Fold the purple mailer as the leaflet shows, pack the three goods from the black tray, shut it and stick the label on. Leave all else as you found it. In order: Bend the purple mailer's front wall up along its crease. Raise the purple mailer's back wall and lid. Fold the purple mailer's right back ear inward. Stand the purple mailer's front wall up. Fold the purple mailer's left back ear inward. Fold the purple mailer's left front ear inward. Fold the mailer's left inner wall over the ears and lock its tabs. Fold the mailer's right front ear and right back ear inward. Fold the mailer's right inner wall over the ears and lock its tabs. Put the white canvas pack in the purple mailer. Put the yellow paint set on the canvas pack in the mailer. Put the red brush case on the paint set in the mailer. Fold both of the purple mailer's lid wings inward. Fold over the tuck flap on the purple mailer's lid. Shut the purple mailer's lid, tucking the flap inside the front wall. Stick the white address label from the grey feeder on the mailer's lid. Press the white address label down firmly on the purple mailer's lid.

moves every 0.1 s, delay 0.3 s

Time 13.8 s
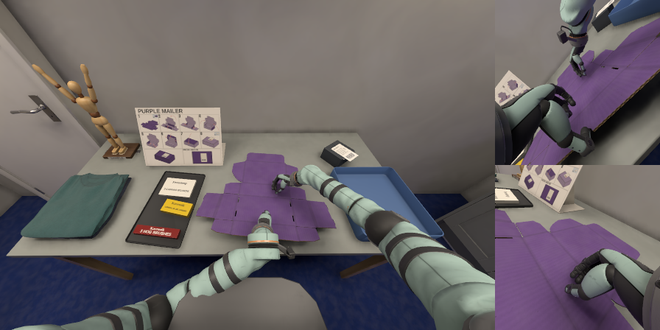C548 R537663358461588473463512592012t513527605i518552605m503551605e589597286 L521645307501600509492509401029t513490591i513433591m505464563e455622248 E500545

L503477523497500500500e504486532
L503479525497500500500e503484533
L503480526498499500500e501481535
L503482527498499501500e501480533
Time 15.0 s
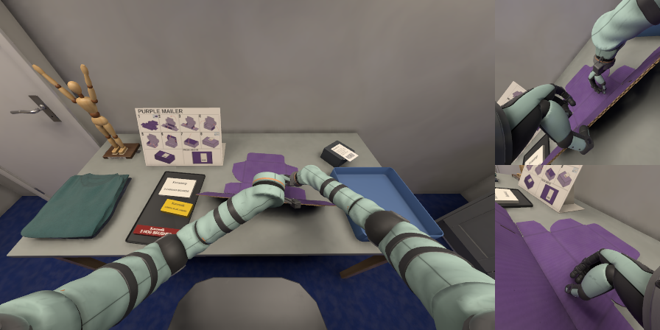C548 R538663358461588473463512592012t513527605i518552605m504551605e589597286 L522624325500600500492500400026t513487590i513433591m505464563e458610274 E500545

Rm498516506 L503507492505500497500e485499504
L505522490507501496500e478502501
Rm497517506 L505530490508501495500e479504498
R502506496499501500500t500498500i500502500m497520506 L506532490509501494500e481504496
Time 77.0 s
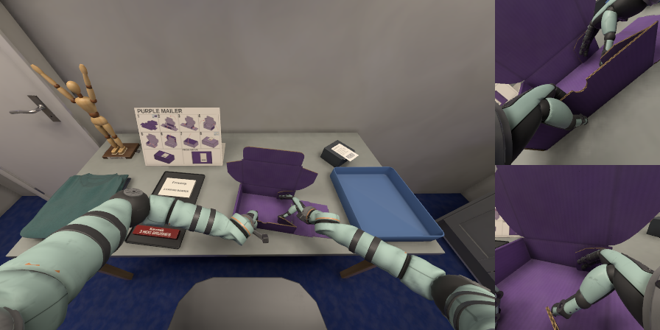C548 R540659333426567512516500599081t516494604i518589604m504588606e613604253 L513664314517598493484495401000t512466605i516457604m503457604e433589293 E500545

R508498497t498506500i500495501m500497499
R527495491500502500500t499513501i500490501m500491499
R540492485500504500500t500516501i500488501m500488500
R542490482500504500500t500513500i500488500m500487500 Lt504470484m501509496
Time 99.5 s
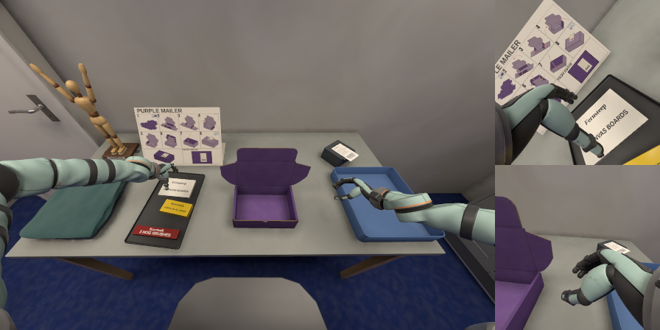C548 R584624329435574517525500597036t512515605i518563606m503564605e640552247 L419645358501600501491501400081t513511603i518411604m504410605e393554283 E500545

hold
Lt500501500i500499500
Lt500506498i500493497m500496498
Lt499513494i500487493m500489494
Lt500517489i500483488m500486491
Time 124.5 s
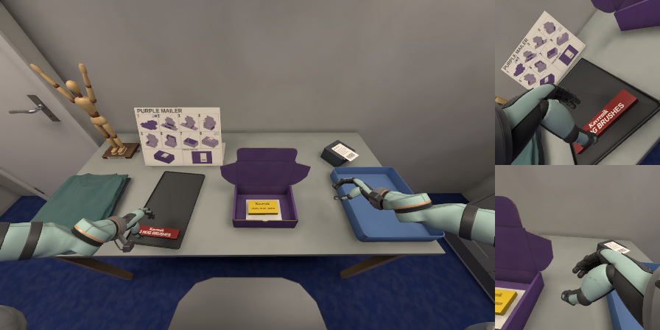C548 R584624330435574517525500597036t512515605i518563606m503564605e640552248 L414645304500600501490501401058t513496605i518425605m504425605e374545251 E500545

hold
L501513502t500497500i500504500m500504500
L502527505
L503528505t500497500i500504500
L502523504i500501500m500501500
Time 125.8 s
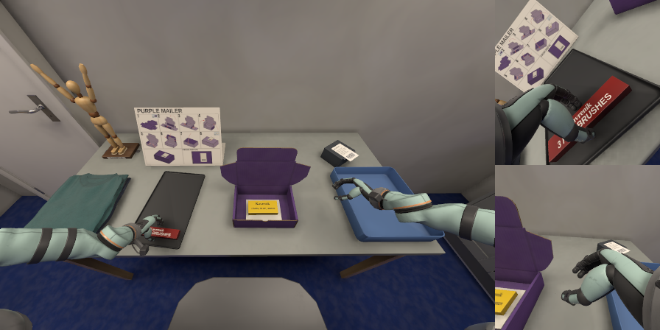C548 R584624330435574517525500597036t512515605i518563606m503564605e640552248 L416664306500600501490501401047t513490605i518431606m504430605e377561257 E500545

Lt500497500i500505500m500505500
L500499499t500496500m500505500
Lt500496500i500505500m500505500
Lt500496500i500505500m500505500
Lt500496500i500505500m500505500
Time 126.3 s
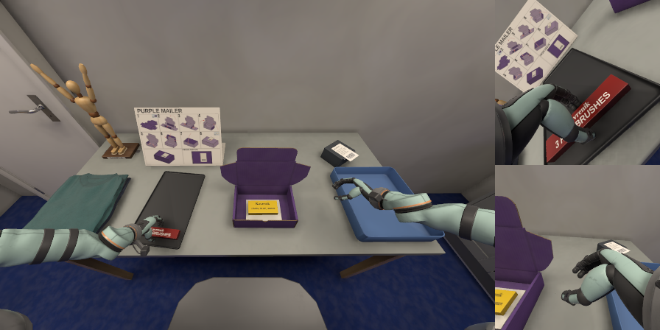C548 R584624330435574517525500597036t512515605i518563606m503564605e640552247 L416664307500600501490501401044t513490605i518433605m504433605e377561257 E500545

Lt500496500i500506500m500505500
Lt500495500i500506500m500505500
Lt500499500i500506500m500506500
Lt500495499i500503499m500501499
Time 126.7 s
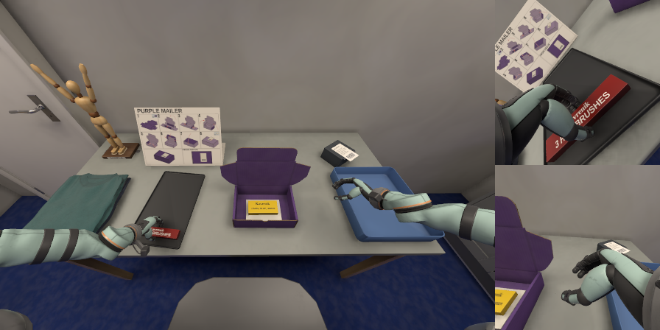C548 R584624330435574517525500597036t512515605i518563606m503564605e640552247 L416664307500600501490501401035t513486605i518439606m504439605e377561257 E500545

Lt501488497i500505498m500502498
Lt501481496i500508497m500503498
Li500510497m500505498
Li499512497m500506498
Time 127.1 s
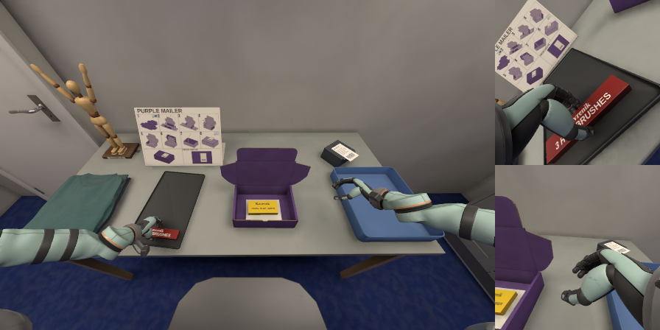C548 R584624330435574517525500597036t512515605i518563606m503564605e640552247 L416664307500600501490501401032t513486605i518442606m504442605e377561257 E500545

hold
hold
L500495499m500506499
L500490499
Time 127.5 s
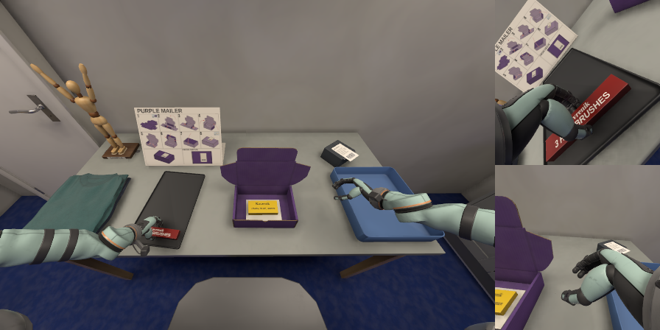C548 R584624330435574517525500597036t512515605i518563606m503564605e640552247 L416664307500600501490501401030t513484604i518442605m504441605e377561257 E500545

L500483500e499486502
L500475500
L501464500
L506459501
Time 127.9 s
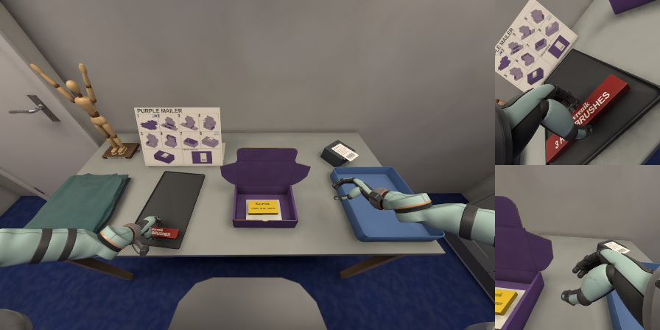C548 R584624330435574517525500597036t512515605i518563606m503564605e640552247 L416661307500600501490501401029t513484604i517442605m504442605e376557257 E500545

L520465506500499500500
L534476511500498500500
L543486514500498500500e513506530
L546493516500498500500
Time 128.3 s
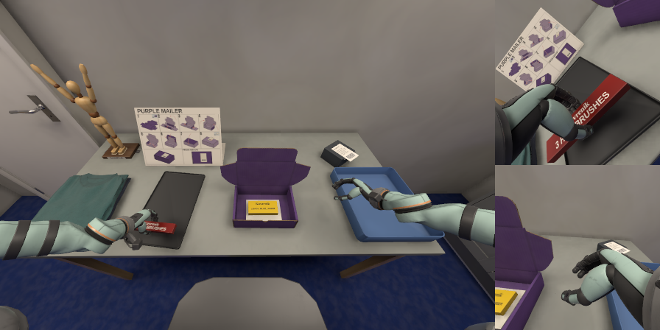C548 R584624330435574517525500597036t512515605i518563606m503564605e640552248 L418646308500600501490501400029t513484604i517442605m504442605e375547256 E500545

L547495516500498500500
L547495515
L547495514500498500500e528515536
L547496514e532513536
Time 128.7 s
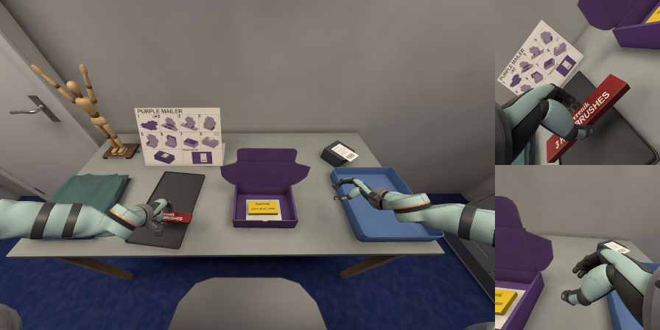C548 R584624330435574517525500597036t512515605i518563606m503564605e639552248 L437642315500600501494501400029t513484604i517442605m504442605e382553270 E500545

L547496515501498499500e534514532
L547495516501498499500
L546495515500498500500
L547495514500498500500
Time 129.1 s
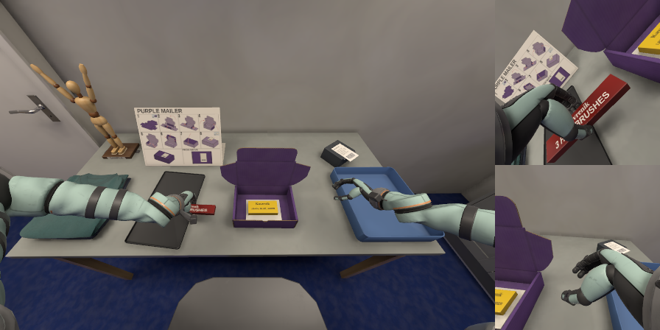C548 R584624329435574517525500597036t512515605i518563606m503564605e639552247 L461640323500600501497501400029t513484604i517442605m504442605e396559286 E500545

L547496512e543509522
L548498509501499499500e544508519
L548499505e545510514
L548500502e544511510
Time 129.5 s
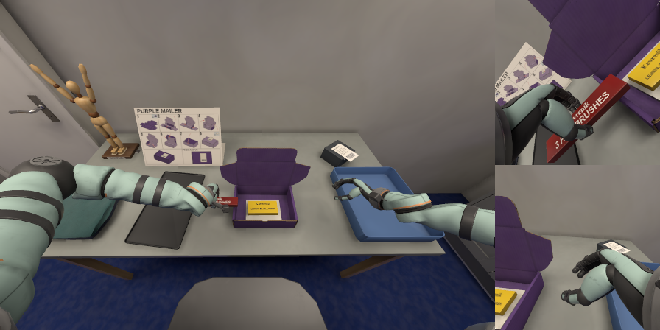C548 R584624329435574517525500597036t512515605i518563606m503564605e639552247 L479638329499600500499500400029t513484604i517442605m504442605e414564297 E500545

L548500501500500500500e546510507
L548501500e547509505
L549501499e547508501
L545501499
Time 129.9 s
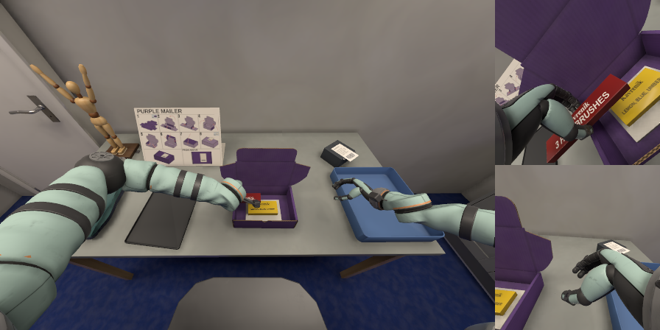C548 R584624329435574517525500597036t512515605i518563606m503564605e639552247 L501639332500600500500500400029t513484604i517442605m504442605e434568302 E500545

L527499500
hold
L498498499
hold
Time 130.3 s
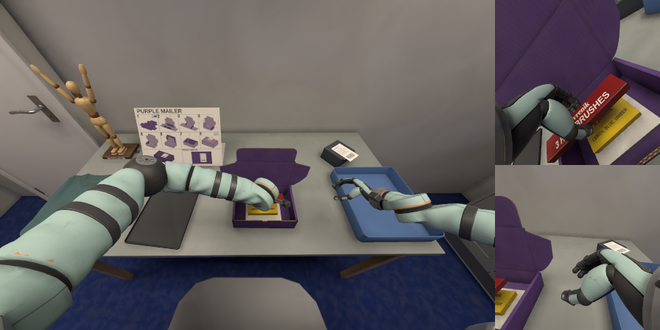C548 R584624329435574517525500597036t512515605i518563606m503564605e639552247 L521640332499600500500500400029t513484604i517442605m504442605e451571302 E500545

hold
hold
hold
L499498500
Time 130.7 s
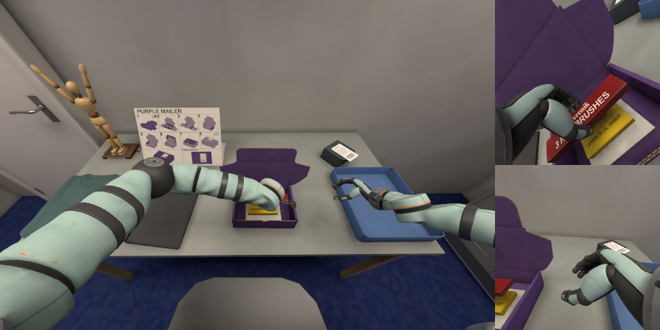C548 R584624329435574517525500597036t512515605i518563606m503564605e639552247 L522640332500600501500501400029t513484604i517442605m504442605e451572302 E500545

L498498500
hold
hold
hold
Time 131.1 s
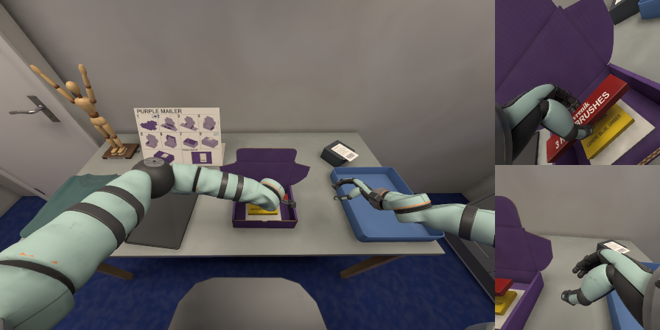C548 R584624329435574517525500597036t512515605i518563606m503564605e639552247 L522640333500600501500501400029t513484604i517442605m504442605e451571302 E500545

L499512498
L499524498
L499525498
L499521499
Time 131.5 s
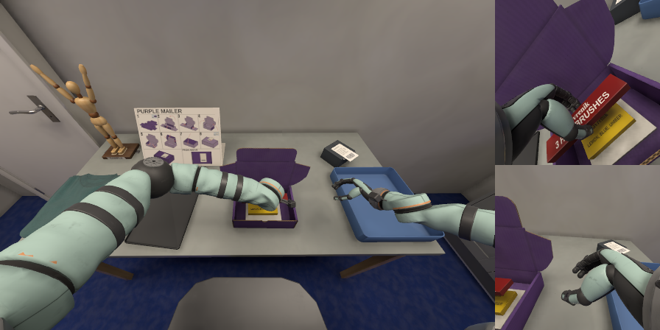C548 R584624329435574517525500597036t512515605i518563606m503564605e639552247 L522641333500600501500501400029t513484604i517442605m504442605e451573302 E500545

L499516499
L499510498e505504498
L499507499
L499507500t501487497i500508498m500505498
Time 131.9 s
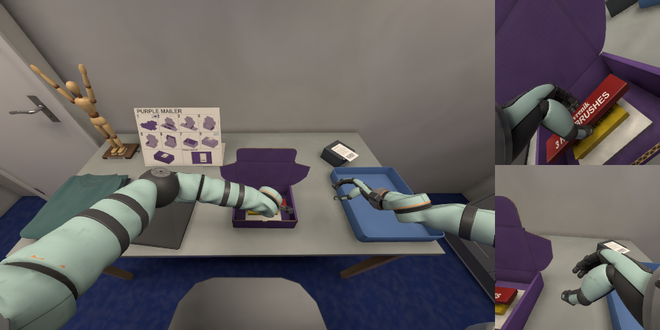C548 R584624329435574517525500597036t512515605i518563606m503564605e639552247 L522652333500600500500500400029t513484604i517442605m504442605e453579299 E500545

Lt500496500i500503500m500502500
Lt500501500i500499500m500499500
Lt500501500i500499500m500498500
Lt500501500i500498500m500498500
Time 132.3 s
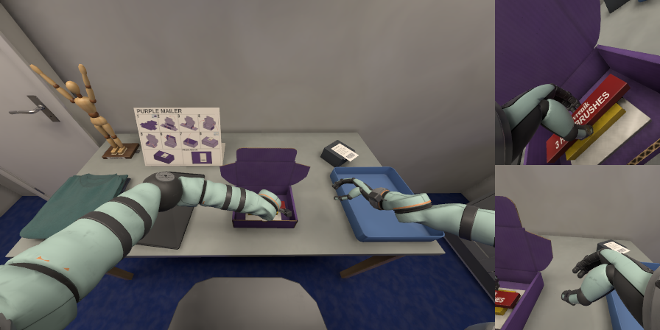C548 R584624329435574517525500597036t512515605i518563606m503564605e639552247 L522656332500600501500501400030t513484604i517442605m503442605e454580298 E500545

Lt500502500i500498500m500497500
Lt500505500i500493500m500493500
Lt500506500i500492500m500492500
L499499499t500502500
hold
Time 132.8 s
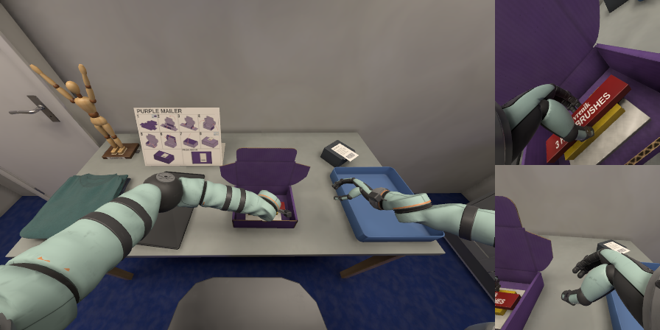C548 R584624329435574517525500597036t512515605i518563606m503564605e639552247 L522656332500600501500501400036t512487605i517439605m503438606e454580298 E500545

hold
hold
L499482499
L498465499t500496500i500503500m500503500
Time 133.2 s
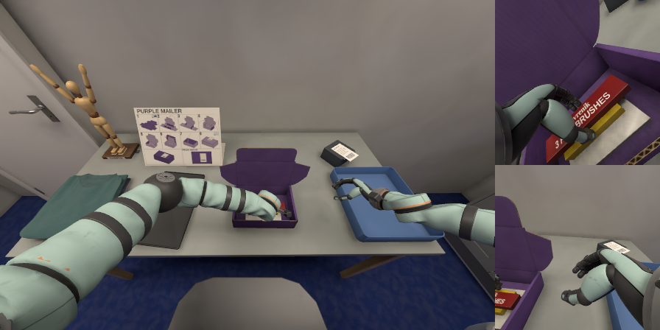C548 R584624329435574517525500597036t512515605i518563606m503564605e639552247 L522656332500600501500501400046t512491605i517432605m503431606e454580298 E500545

L491461499501499498500t501495500m500502500e484479511
L483463500501498495500t501485498i500509499m500505499
L471472501501496490500t500497500i500502500m500502500
L459482501501494486500t500502500
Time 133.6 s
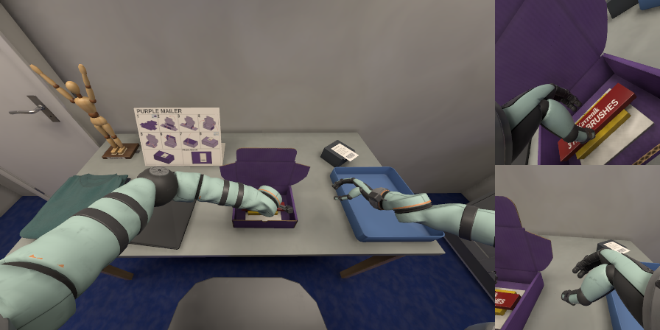C548 R584624329435574517525500597036t512515605i518563606m503564605e639552247 L520645332501600501501501400042t513488605i517434605m503433606e450574301 E500545

L454486501501493484500
R498498500 L453487500501493484500t500503500e442495486
R496497507501502501500 L453488500502493484500e444493481
R493496515501504503500 L454488501502494485500
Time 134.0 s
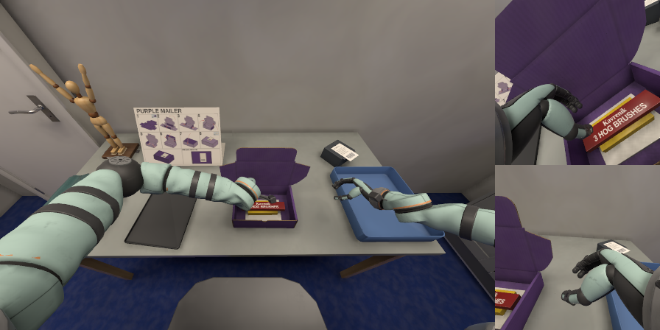C548 R584624329435574517525500597036t512515605i518563606m503564605e639552247 L505635333520598504509502400037t513485604i517436605m503435606e427570300 E500545

R492496520501505504500 L455488501501494485500
R491496520501505503500 L456488502501493484500t500499500i500501500m500501500
R491495520502505503500 L460489507502493484500e462492471
R491495520502504503500 L466489513503493485500
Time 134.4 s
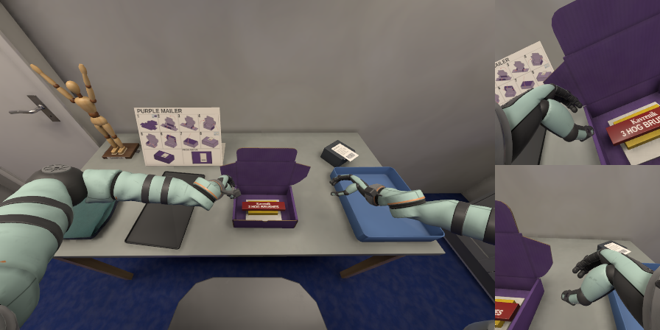C548 R582623336433571521530500595036t512515605i518563606m503564605e638555251 L486630334542590510520502402038t513486604i517436605m503435606e403568289 E500545

R492496520502505503500 L476489521504492486500m500501500
R492496519502505503500 L484489528505491487500
R492496519501505503500e493508515 L488489532505490487500e499516491
R492496518501504503500 L489490531505491487500e501522491
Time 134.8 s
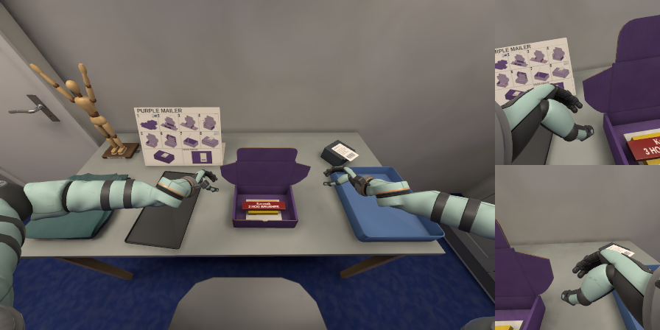C548 R578621345431567527536500593036t512515605i518563606m503564605e636560257 L472624340560577520531500405036t513485604i517437605m503436606e391565278 E500545

R495496511501502502500 L493494518503494492500e502516494
L497497505
hold
L501499498501500500500
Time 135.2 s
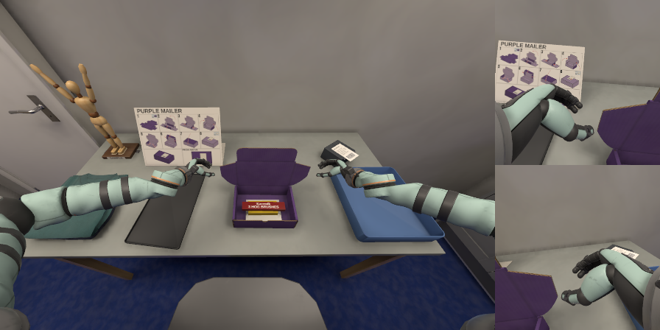C548 R575621353430564531541500591036t512515605i518563606m503564605e633563261 L468621352569565532542499409036t513485604i517437605m503436606e390572275 E500545

hold
L500499499
hold
R499499499
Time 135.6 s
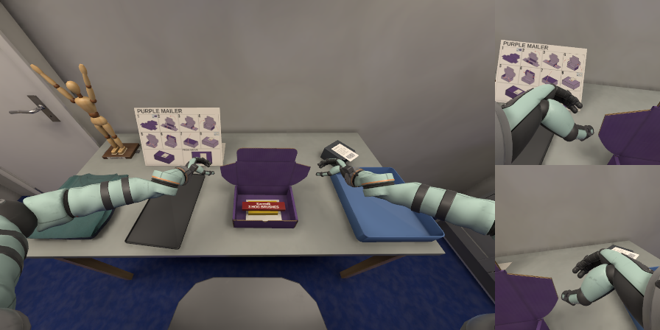C548 R575621353430564532541500591036t512515605i518563606m503564605e633563262 L468621353569564533543500410036t513485604i517437605m503436606e390573275 E500545

R499499500
R498498501 L498498499500499500500 B499501498
R497498503500499500500 L497499499 B499503494
R496498505 L496499498500498500500 B498504491
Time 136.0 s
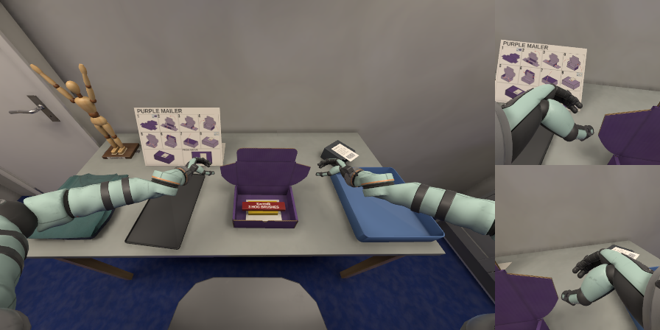C548 R575621353430564532541500591036t512515605i518563606m503564605e633564262 L468621353569564533543500410036t513485604i517437605m503436606e390573275 E500545

R494498507500498500500 L494499499 B497505489
R493498508500497500500 L493498498500498500500 B497506488
R492497510501497500500 L492498498500497500500 B497507485
R491498512500497500500 L492499499500496500500 B496508483
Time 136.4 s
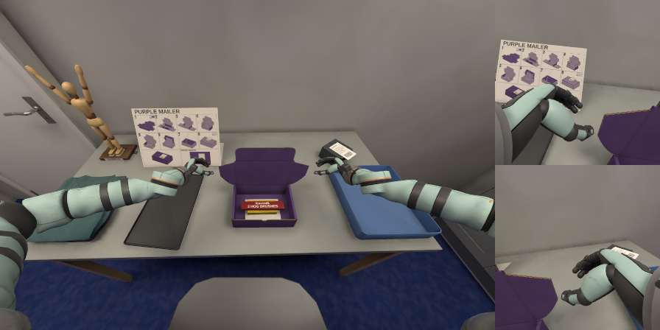C548 R573621355429564530539500592036t512515605i518563606m503564605e632563264 L466621352568565534545500411036t513485604i517437605m503436606e390573274 E500545

R491499513500496500500 L491499498500496500500 B495509481
R490498513500496500500 L491498497500496500500 B495510480
R489497513500496500500 L490498497501496500500 B495510479
R488498514501496499500 L490499498501496500500 B495510478
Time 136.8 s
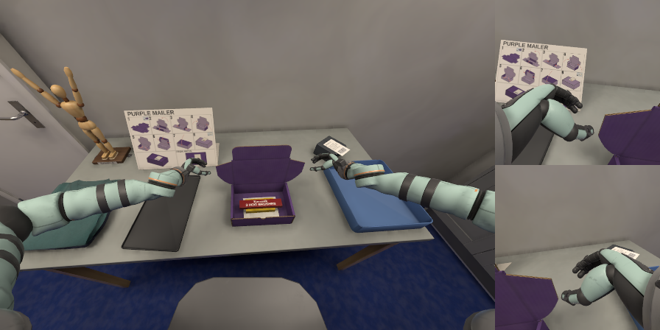C548 R569621361428564526534500594036t512515605i518563606m503564605e628563270 L463621352566565538550499413036t513485604i517437605m503436606e388573272 E500545

R488499515500496499500 L490499498500495500500 B495511478
R488499514500496500500 L490499497500495500500 B495511478
R488498514500496500500 L490499497500496500500 B495510478
R488498513500496500500 L491498497500496500500 B495510478
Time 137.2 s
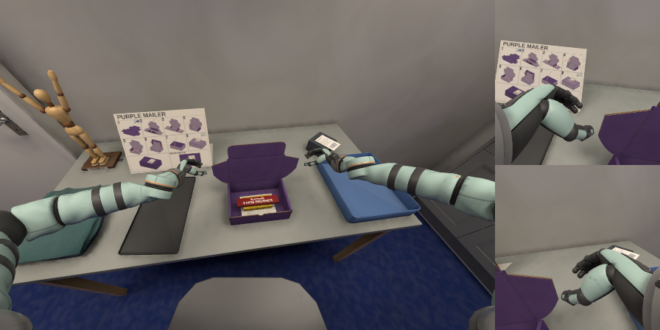C548 R564621368426564521528500596036t512515605i518563606m503564605e623561279 L458621352564565542555500417036t513485604i517437605m503436606e387574270 E500545

R489498512500496500500 L492498497500496500500 B495510479
R489498511500496500500 L493499497500496500500e498499498 B495509481
R490498509500497499500 L493499497500496500500e498498499 B496508483
R491498508500497499500 L494498497500497500500 B496507485
